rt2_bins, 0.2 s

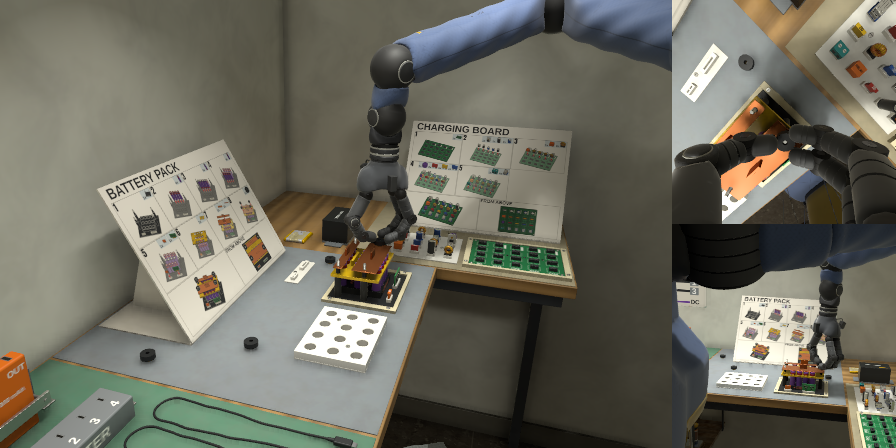R 675 -417 886, 1 4 -100, -77 -64 -3, 12, tips 0 -18 158, 15 15 160, -15 17 161. Base. Camera 459 615 1320, 27 -90 -35, -96 -30 1

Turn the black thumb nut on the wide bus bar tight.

0 128 127 128 127 131 53 255 128 128 128 128 128 128 128 128 128 128 128 128
